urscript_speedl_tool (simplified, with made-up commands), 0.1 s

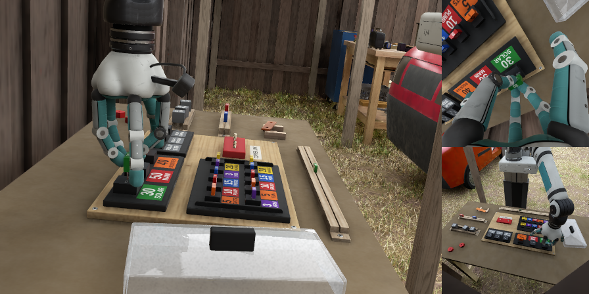R -115 219 713, 0 100 0, -100 0 3, 4, tips 0 -10 145, 89 -29 145, 6 8 146, -6 8 147, -90 -29 144. Base. Camera 1153, 2 26 96, 100 -8 0

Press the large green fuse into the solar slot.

speedl(in_tool([0.000, 0.000, 0.000, 0.00, 0.00, 0.00]), a=5)
rq_move(216)
set_thumb([0.000, 0.000, 0.000])
set_index([0.000, 0.000, 0.000])
set_middle([0.000, 0.000, 0.000])
set_ring([0.000, 0.000, 0.000])
set_little([0.000, 0.000, 0.000])
set_base([0.000, 0.000, 0.00])
